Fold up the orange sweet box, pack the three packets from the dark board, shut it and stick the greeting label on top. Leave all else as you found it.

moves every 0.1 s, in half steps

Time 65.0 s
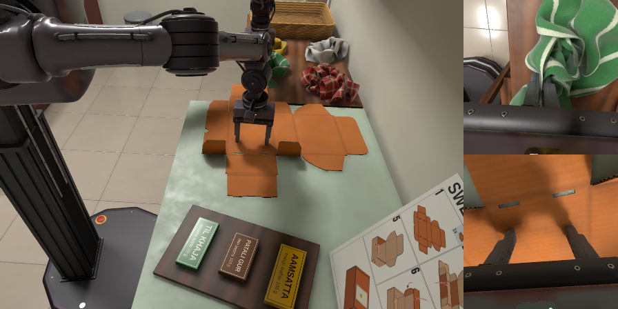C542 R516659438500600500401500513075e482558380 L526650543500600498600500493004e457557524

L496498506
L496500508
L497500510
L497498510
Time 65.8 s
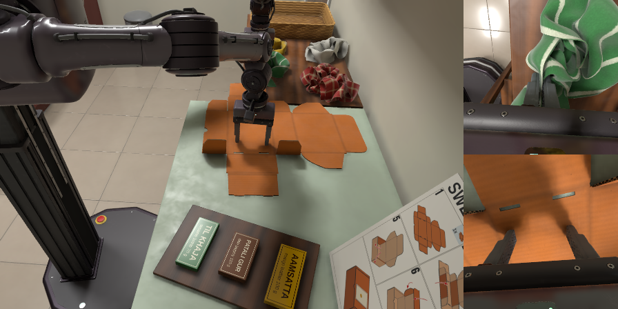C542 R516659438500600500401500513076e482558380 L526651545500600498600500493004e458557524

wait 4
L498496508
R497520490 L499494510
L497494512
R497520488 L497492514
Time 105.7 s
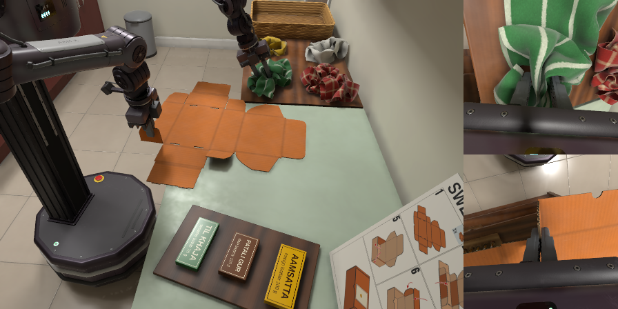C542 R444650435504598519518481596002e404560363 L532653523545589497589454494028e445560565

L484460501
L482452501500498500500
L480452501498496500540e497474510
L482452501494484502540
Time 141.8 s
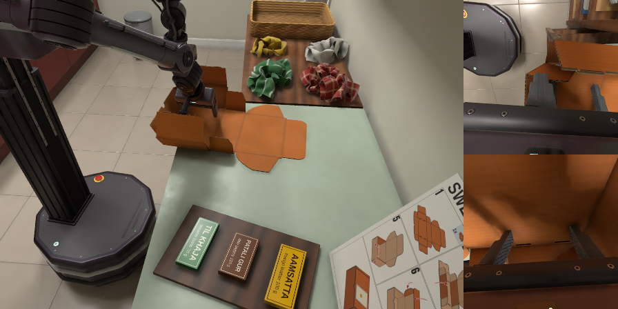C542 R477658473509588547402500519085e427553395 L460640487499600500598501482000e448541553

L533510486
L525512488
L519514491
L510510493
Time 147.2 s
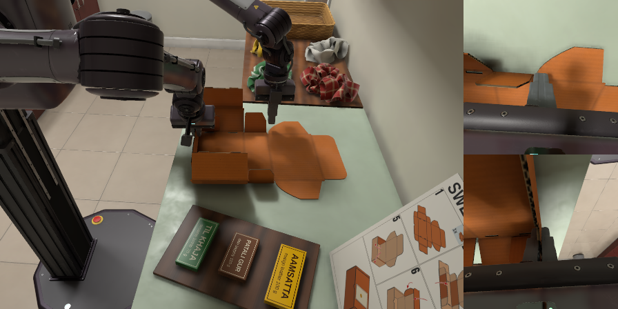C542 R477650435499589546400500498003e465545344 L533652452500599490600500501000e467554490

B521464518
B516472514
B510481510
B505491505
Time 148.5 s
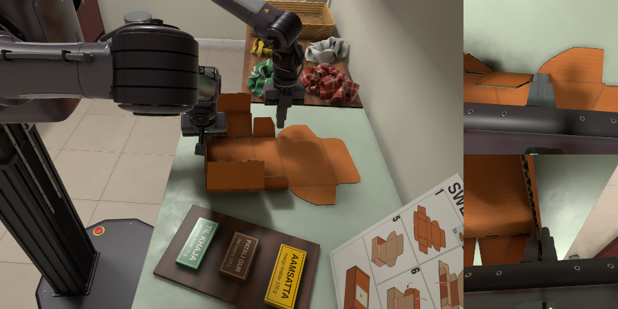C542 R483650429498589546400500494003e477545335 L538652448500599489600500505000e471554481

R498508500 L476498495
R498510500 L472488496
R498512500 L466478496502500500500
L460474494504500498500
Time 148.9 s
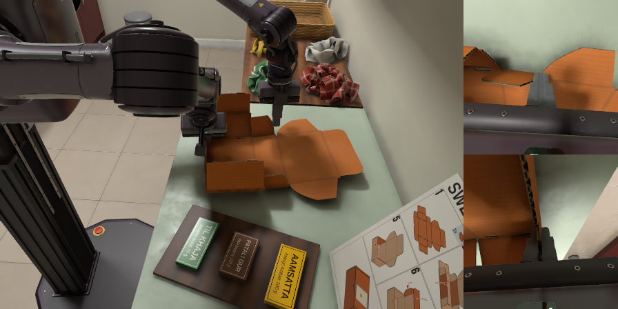C542 R483650429498588547400500494003e477546335 L534650447502599490600498506000e470551487

R500514500 L456474495506500494500
L454476495507500490500
L451482493509500487500
L451486491509500485500
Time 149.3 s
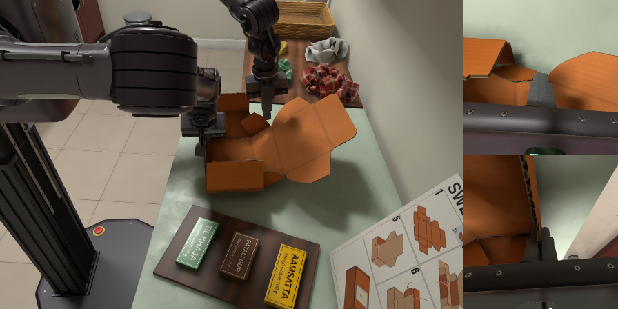C542 R482650429497588547400500494003e477546335 L527643446512599495599489506000e466546495

L453492489509500485500
L457496486505500488500
L459500486503500490500
L461504490501500490500e494494508
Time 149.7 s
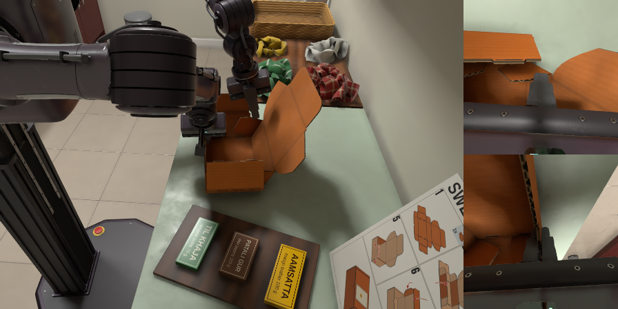C542 R482650429497588547400500494003e477546335 L519640444524597501597476506000e464544500

L461506492499500490500
L465510492
L472512494500500502540
L474512498501500510540
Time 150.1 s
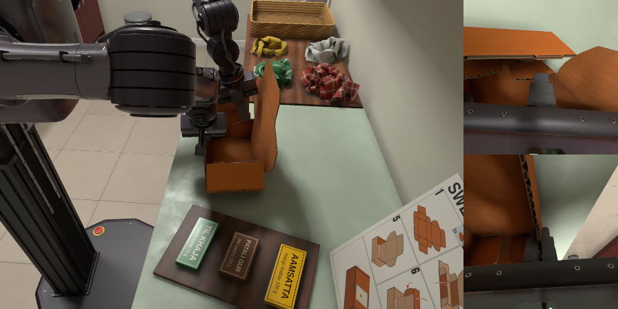C542 R482650429497588547400500494003e477546335 L512641442530595502595470506000e462543501

L470510504499500518540
L466508506498502528540
L466506506498500532540
L468502502498500528540
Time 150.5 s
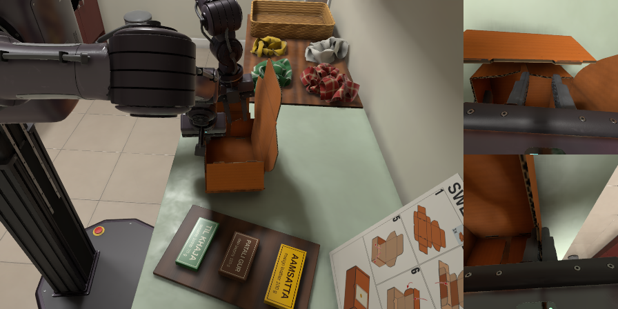C542 R482650429497588547400500494003e477546335 L505642442513599501599487506041e463544501

L470502500499500522537
L476506499501500514500
L474512500501500512500
hold
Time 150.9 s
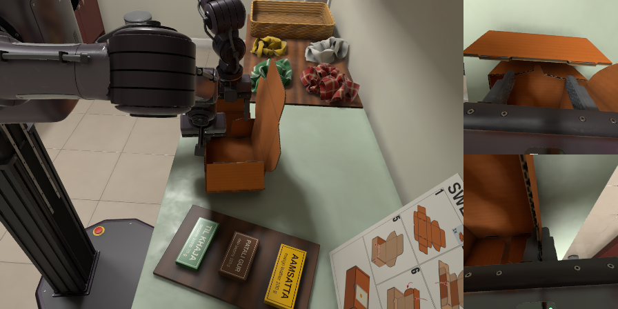C542 R482650429498588547400501494003e477546335 L500642442502600500600498506077e463544500

hold
hold
R502506500500502500537 L494514502
R502500500 L494518502
R502498500 L494520502
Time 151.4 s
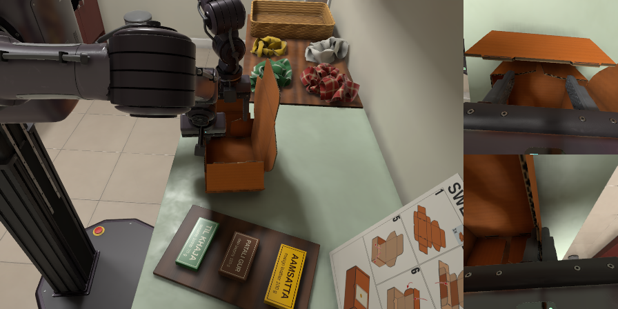C542 R482650429497588547400500494003e477546335 L500642442502600500600498506077e463544500

R502490500
R500448496498504500500
R493410484492508502500e483440479
R475424447481524509500e477434477
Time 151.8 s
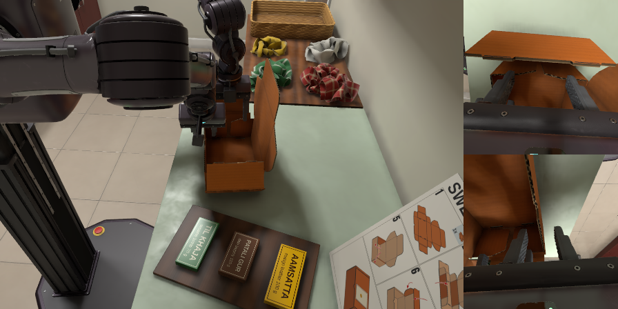C542 R482643428498589546400500496039e475539332 L500642442502600500600498506077e463544500

R459458412469544514500e475444475
R458478392465554514500e476462471
R465486386467558514500e476474465
R479494383475562510500e471486448
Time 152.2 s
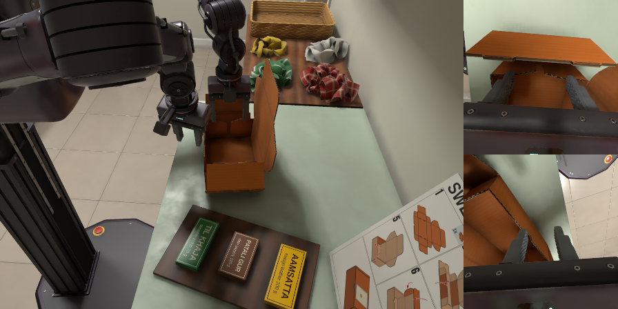C542 R474633405502597523407493535040e469530324 L500642442502600500600498506077e463544500

R493500380482566505500e460494430
R503504382490566501500e451506419
R507506383492568498500e446536407
R509508385492568496500e442560407
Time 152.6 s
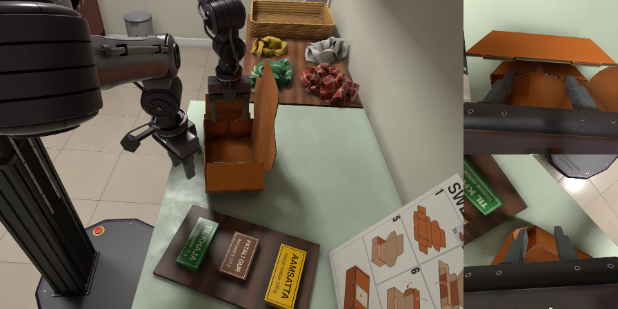C542 R474633380509599511436497577040e459533306 L500642442502600500600498506077e463544500

R518510389492566496500
R545516407494562496500
R576522433498554494500
R598528470500538494500e521524511
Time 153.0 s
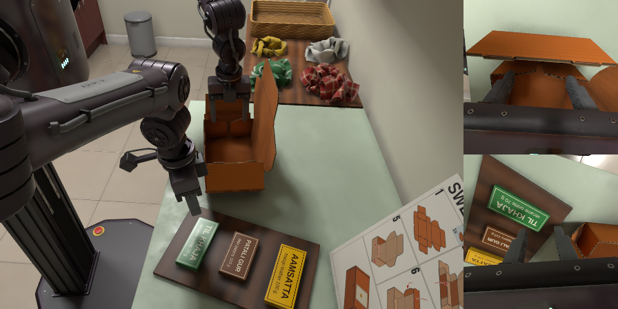C542 R481636361515599503473501596040e449541294 L499642442501600501600499506077e463544500

R610528500502524494500e544522531
R615528513502516494500
R607526516502514492500
R565516512502508494500
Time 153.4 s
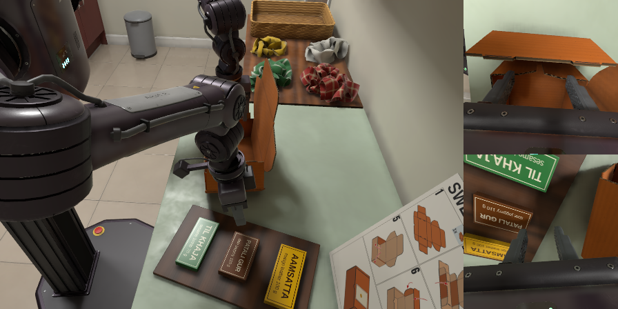C542 R508643360520598501493500600040e459545302 L499642442501600501600499506077e463544500

R520504507
hold
hold
hold
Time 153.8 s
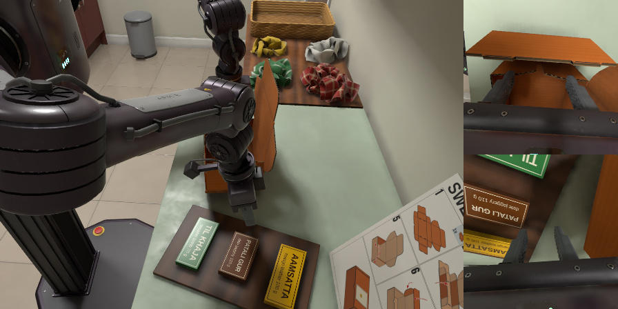C542 R511644360521598501494500600040e460546303 L500642442501600501600498506077e463544500

hold
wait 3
R500496530
R499490558
R498476564e531484542
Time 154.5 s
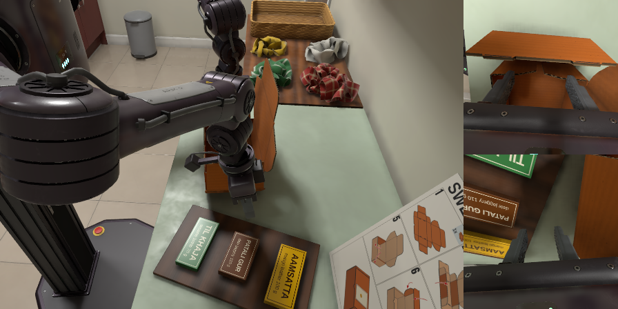C542 R511643366521598501494500600040e463545307 L499642442501600501600499506077e463544500

R497464558500500498500e522478535
R497460558500500494500e520480535
R496468560501500490500e520486537
R496478564501500486500e520488537
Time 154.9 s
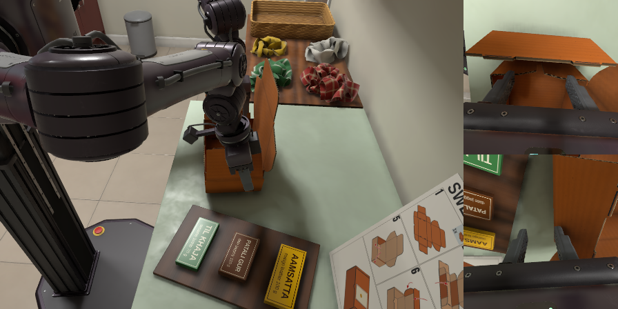C542 R510636378524597501494500600040e468541315 L499642442501600501600499506077e463544500

R496492564501500482500
R497514552501500480500
R496534538501498480500
R496544526503498480500e515536519
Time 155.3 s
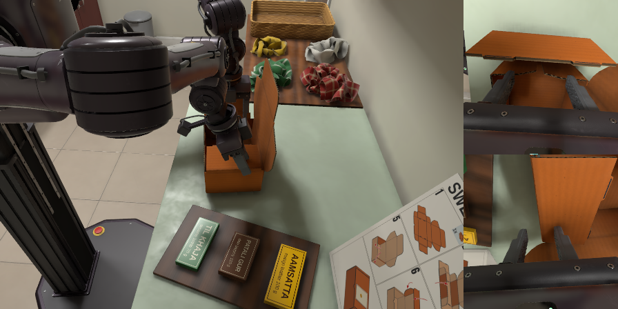C542 R510638391539592502494500600039e473543323 L499642442501600500600499506077e463544500

R497546518503500484500e513554509
R499548510501500490500e510562501
R500550504500500492500e506560498
R500550500500500494500e500556494
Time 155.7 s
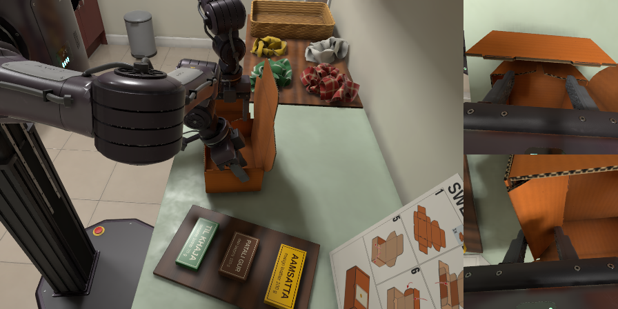C542 R509648394548588503494500600040e474554324 L499642442501600500600499506077e463544500

R498546498500500496488e496552492
R500528492e493534488
R501510488500500500476
R501502484
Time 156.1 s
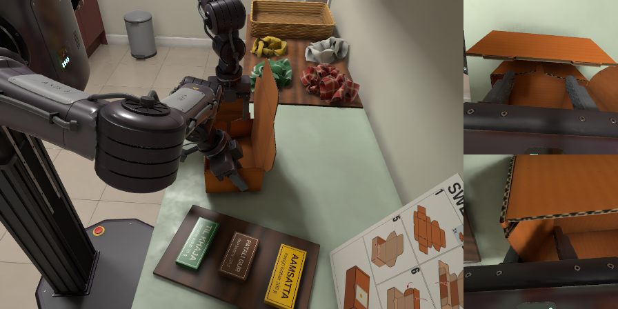C542 R509654393550587504494499600033e473562322 L500642442501600500600498506077e463544500

R501500482498500500475
R501498490
hold
hold
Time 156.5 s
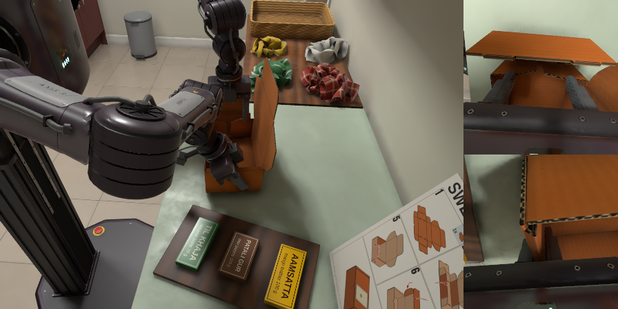C542 R509654391550587503493500600011e472561320 L500642442501600500600499506077e463544500

R500500498
R500500498500500500496
hold
hold
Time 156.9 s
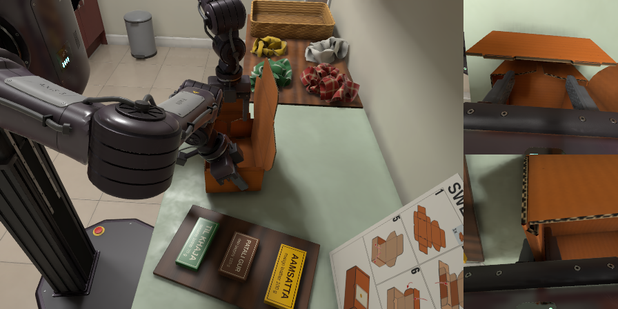C542 R509654391550587503493500600010e472561320 L500642442501600500600499506077e463544500

R500498500500502500497
hold
hold
hold
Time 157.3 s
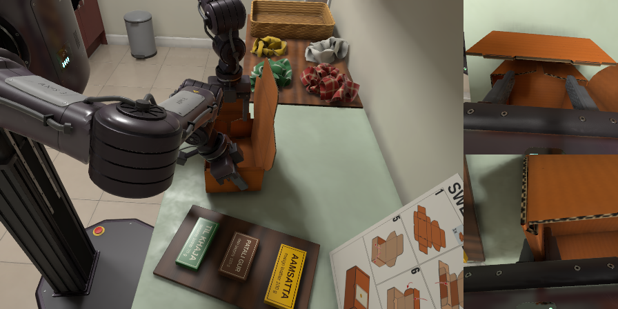C542 R509654391550587503494500600009e472561320 L500642442501600500600499506077e463544500

hold
hold
hold
hold
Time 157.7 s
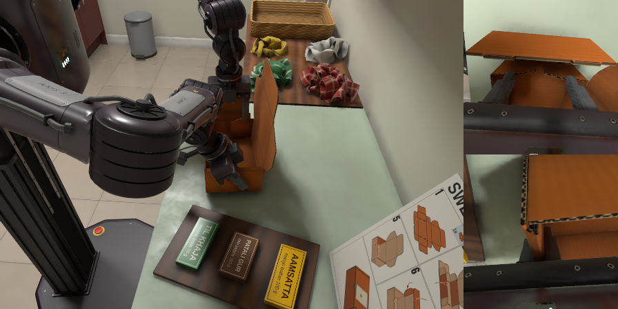C542 R509654390550587503494501600009e472561321 L500642442501600501600499506077e463544500

R500506498
R500514498
R500520496
R500528496500500500500
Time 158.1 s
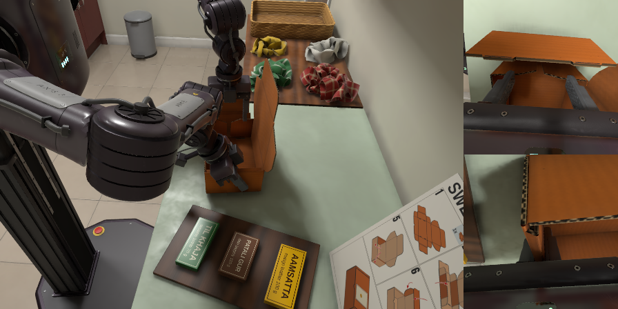C542 R510655390550586503494500600009e472562320 L500642442502600500600498506077e464544500

R500540496
R500546496
R500544496
R500540496500500500503
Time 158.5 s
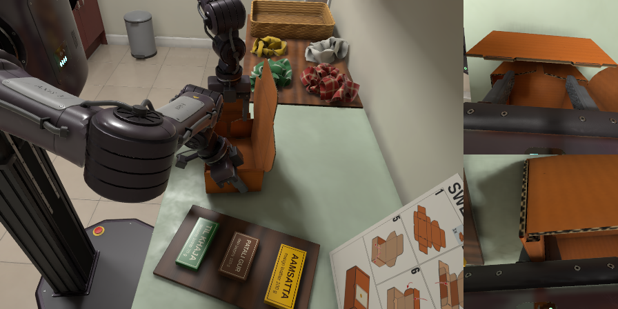C542 R509657390550587503494500600010e472563320 L499642442501600500600499506077e464544500

R502540496500500500497 L498520502500502502500
R502536496500500498500
R502520496500500496495e500502504
R504504496
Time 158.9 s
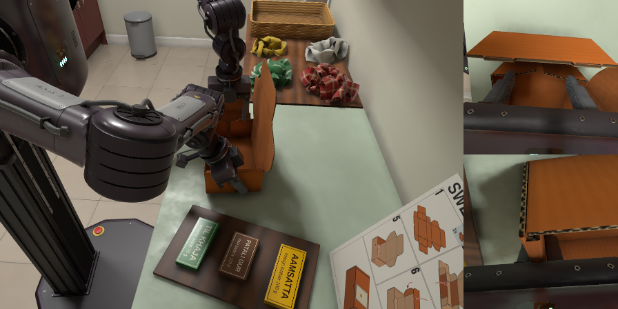C542 R509657390547588503494500600013e472563320 L499642442501600500600499506076e464545500

R504502498
hold
R504502498
R500500500500500500497 L500500500500500500500
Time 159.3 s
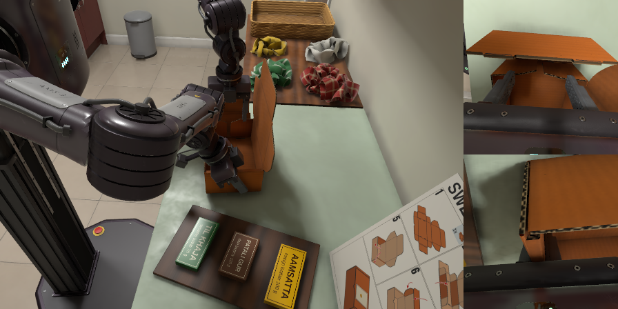C542 R509657390548588503493500600010e472562320 L499642442501600500600499506076e463544500

hold
hold
hold
hold
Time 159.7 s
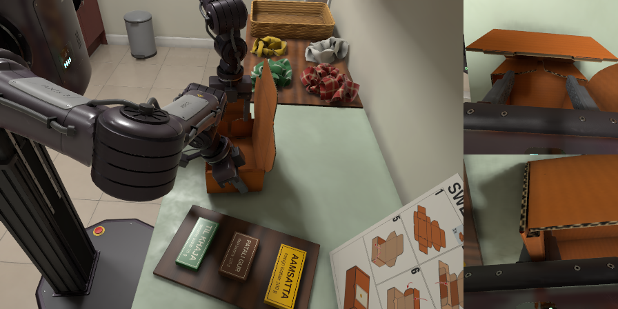C542 R509657390546589503493500600009e472562320 L500642442501600500600499506078e463544500

R496504498 L492452504500498500462e490470507
R496506500 L489406511500494500500e477436513
L478402531500480500500e462428528
L469426552498464500500e451446545
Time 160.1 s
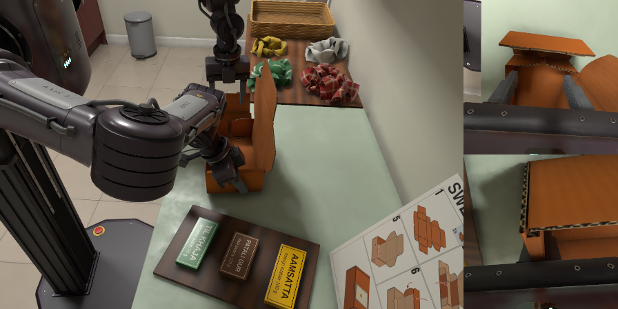C542 R509657390546588504494499600009e472562320 L497627445501600500599499513061e458533504

R496506500 L479458559496448496500e453480553
L491486559496438494500e461506550
L499500558496436494500
L501500556498434494500
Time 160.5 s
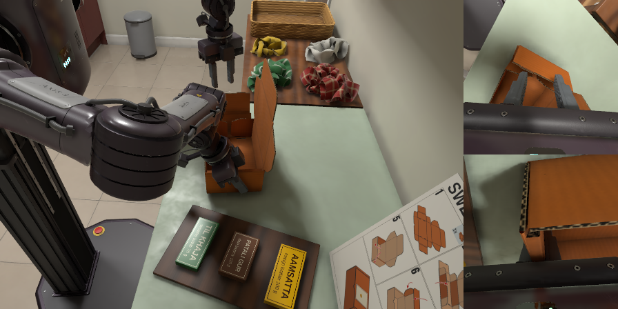C542 R509657390546589503494500600009e472562320 L495621458506600498584497555040e448532516

L501500556498434492500
L501502556496436492500
L503510552496436492500e470516530
L507522544496436492500e481516519
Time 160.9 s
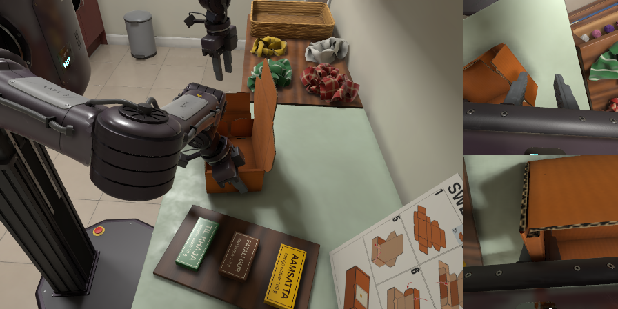C542 R509657390546589503493500600009e472562320 L495622469511599499552495585040e440536525

L516544525496440492500e500526508
R498506498 L524568507493448490500
L532588492493452490500
L533592484493456490500
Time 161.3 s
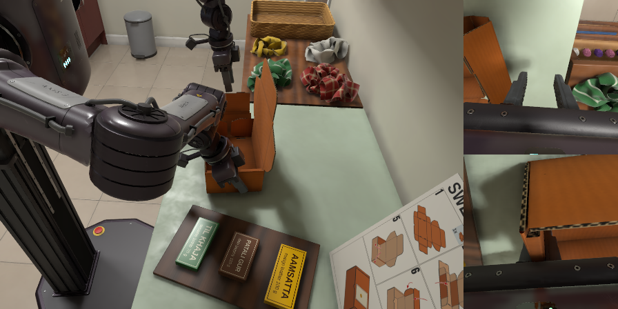C542 R509657390546589503493500600009e472562320 L501637474518598501505498600040e442544525

L521560487496474494500
hold
L500498498500500498500
hold
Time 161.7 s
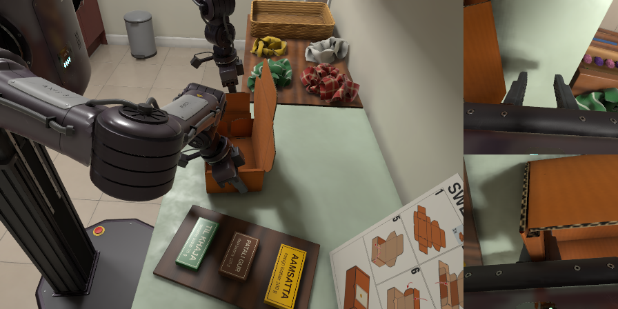C542 R509657390546589503493500600009e472562320 L504644472521598502493500600040e445547523

L500498494
L502494470
L507488446
L506474438500500498500
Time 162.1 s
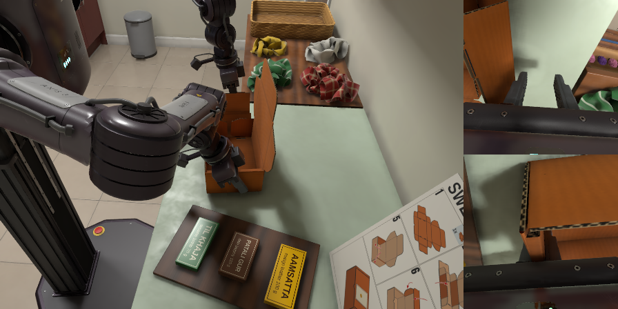C542 R509657390546589503493500600009e472562320 L505643466521598501494500600040e449547520

L502462440
L501462442500500494500
L502466440501500488500e526482466
L504476436501500484500e530486460
